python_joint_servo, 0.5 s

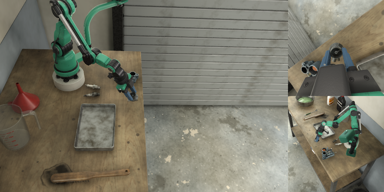R joints -10 17 144 16 72 -12, 319 104 70, 27 31 -91, 36 -91 -20, 30. Camera 821 -432 852, -43 53 -73, 73 68 6
arm.servo_j([-0.180, 0.294, 2.511, 0.271, 1.249, -0.207])
arm.gripper.move(0.030)

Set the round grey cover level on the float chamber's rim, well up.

arm.servo_j([-0.491, -0.079, 2.231, 0.099, 1.263, -0.081])
arm.gripper.move(0.024)
